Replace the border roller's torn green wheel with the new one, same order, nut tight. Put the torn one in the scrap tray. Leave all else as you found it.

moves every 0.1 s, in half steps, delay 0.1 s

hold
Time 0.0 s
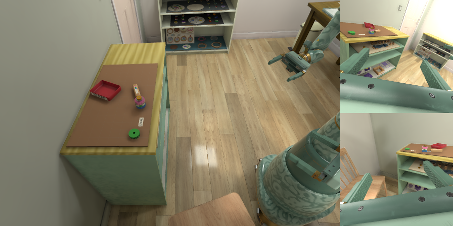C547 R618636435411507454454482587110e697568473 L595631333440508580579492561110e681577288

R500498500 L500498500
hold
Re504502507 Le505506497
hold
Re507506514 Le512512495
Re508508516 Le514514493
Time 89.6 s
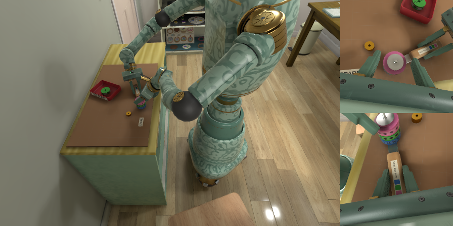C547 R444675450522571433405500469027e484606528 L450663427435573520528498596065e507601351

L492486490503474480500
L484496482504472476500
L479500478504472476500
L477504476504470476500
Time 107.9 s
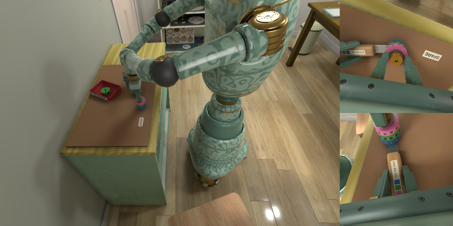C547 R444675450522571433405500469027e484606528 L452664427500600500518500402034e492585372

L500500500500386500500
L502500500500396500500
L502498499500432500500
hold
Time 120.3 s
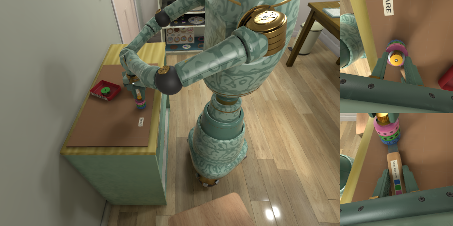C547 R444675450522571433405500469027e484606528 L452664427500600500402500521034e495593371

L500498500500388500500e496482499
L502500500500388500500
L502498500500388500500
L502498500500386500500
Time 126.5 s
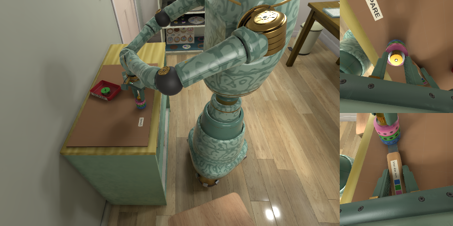C547 R444675450522571433405500469027e484606528 L452664427500600500413500549034e495593371

L500498500500390500500
L500498500500390498500
L502500500500392498500
L502500500500390500500
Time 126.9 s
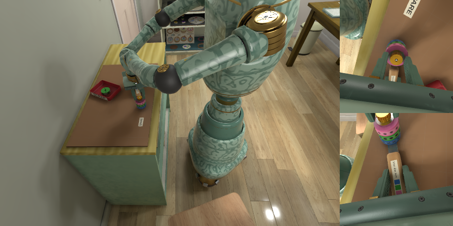C547 R444675450522571433405500469027e484606528 L451664427500600500404500470034e494591371

L500498500498390500500e493480504
L500498500500390500500
L502498500500390500500
L502498499500392500500
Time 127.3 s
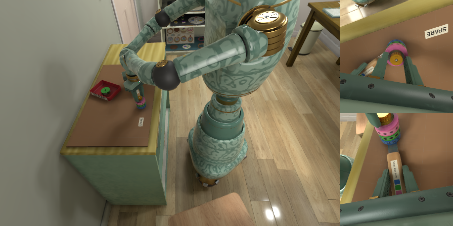C547 R444675450522571433405500469027e484606529 L451664427500600500456500410034e493588372

L502500500500390500500
L502500500500390500500
L502498500500398500500
L500498498500434500500
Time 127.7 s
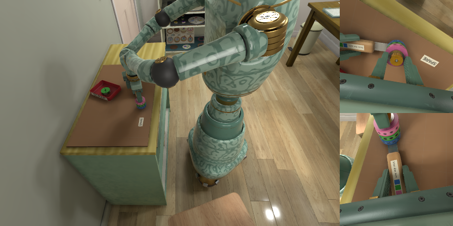C547 R444675450522571433405500469027e484606528 L452664427500600500533500406034e492586372

hold
L500498500500496500500
L502498500500500500466
hold
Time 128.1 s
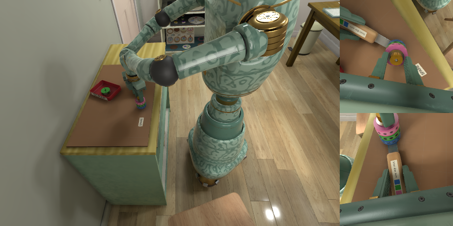C547 R444675450522571433405500469027e484606529 L451664427500600500560500420034e492585373

hold
hold
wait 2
L502500500500544500500
L502500500500588500500
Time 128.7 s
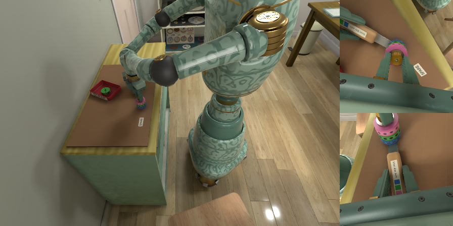C547 R444675450522571433405500469027e484606529 L451664427500600500557500418024e492584373

L502500500502608500500
L502500500502608500500e503506497
L502500500500610500500
L502500500500608500500
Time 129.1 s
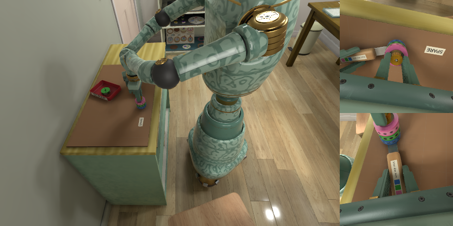C547 R444675450522571433405500469027e484606528 L451664427499600500482500402024e493587372

L502500500500606498500
L502500500500610498500
L502498500500610500500
L502500500500610500500
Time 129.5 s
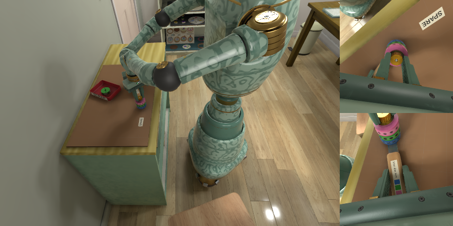C547 R444675450522571433405500469027e484606528 L451664427500600500417500444024e494589372

L500498500500608498500
L500498500500608498500
L502500500500608500500
L502498500500608500500
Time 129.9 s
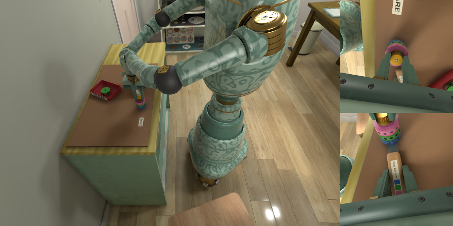C547 R444675450522571433405501469027e484606528 L451664427500600500402500519024e495592372

L502498500500610500500
L502500500500608500500
L502500500500608500500
L500498500500610500500
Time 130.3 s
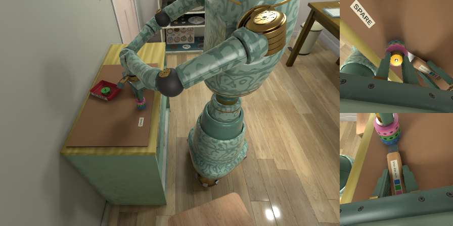C547 R444675450522571433405500469027e484606528 L452665427500600500445500584024e496595371

L500498500500610500500e500502502
L500498500500606500500
L502498500500596500500
L502498500500582500500
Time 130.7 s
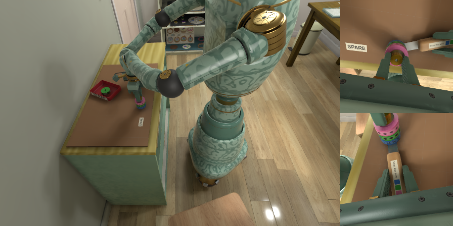C547 R444675450521571433405500470027e484606529 L451665427500600500520500598024e496596371

L502498500500572500500
L501498502500562500500
L501498502500550500500
L502498500500540500500
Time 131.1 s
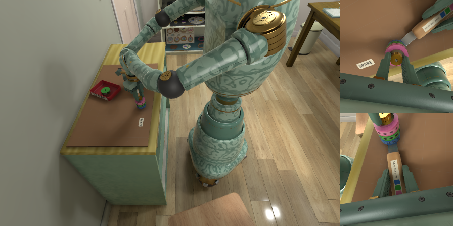C547 R444675450522571433405500469027e484606529 L451665427500600500563500577024e496598372

L502498500500530500500
L502498500500522500500
L502498500502514500500
hold
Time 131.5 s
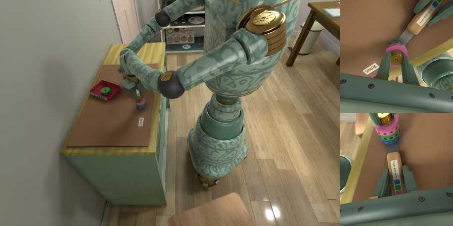C547 R444675450521571433405500470027e484606529 L451665427500600500576500565023e497598372

L504498501500506500500
hold
R502498500500498500521 L504500501500504500525
hold
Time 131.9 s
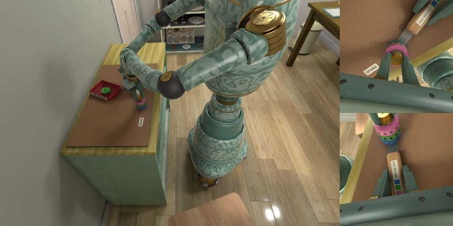C547 R444675450521571433405500470030e484606529 L451665427500600500577500564025e497598372

R502498500
hold
R500498500 L500496500
R500488502 L500484500
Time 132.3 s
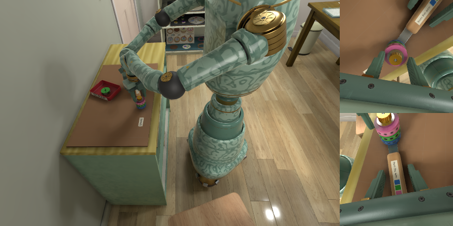C547 R444675450522571433405500469048e484606529 L452665427500600500578500563048e497598372

R498474508 L500470498
R496456516 L505460497501498502500
R495442521 L509458496502496507500
R492432531 L516464496505494512500
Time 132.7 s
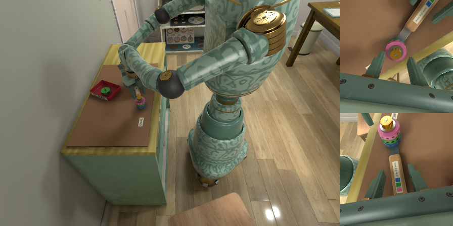C547 R444668452522571433405500469048e483603532 L452658427498600501577501564048e496596370

R488426540 L522472495508490516500
R488432538 L527474492511486521500
R490442532 L530472489512484526500
R495460521 L532470487514484526500
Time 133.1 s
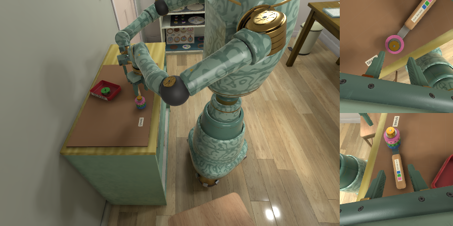C547 R441653461521571433405500469048e483594542 L457651425481598507570508571048e500594357

R497472514 L533468490514484526500
R499486506 L531472491513484524500
R499494504498500500500 L527476492511486521500
L518484494507492514500
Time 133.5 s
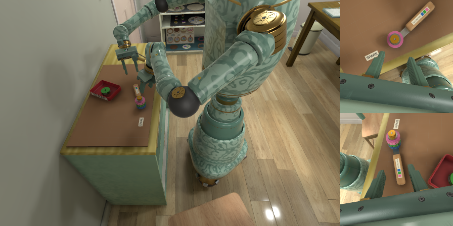C547 R440649463522571433405500469048e483592543 L463646423465593513560512579048e505595349

L511488497504496507500
R500500500 L505494497503496505500
hold
L500500500500500500500
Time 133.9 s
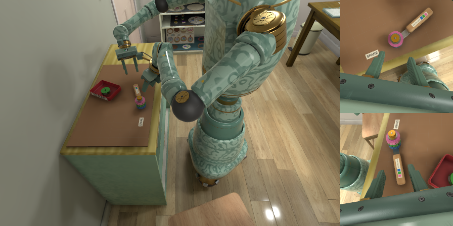C547 R440649463522571433405500469048e484592543 L465644423458590514556513581048e508596345

hold
hold
hold
hold
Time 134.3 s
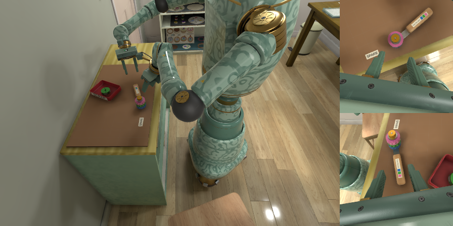C547 R440649463522571433405500469048e484592543 L465644423459590514557513581048e508596345

hold
hold
hold
hold
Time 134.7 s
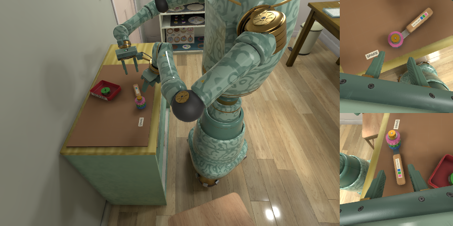C547 R440649463522571433405500469048e484592543 L465644423459590514557513581048e508596345

hold
hold
hold
hold
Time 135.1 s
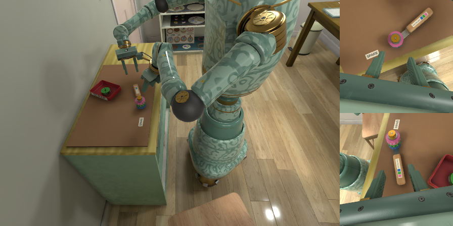C547 R440649463522571433405500469048e484592543 L465644423459590514557513581048e508596345

done
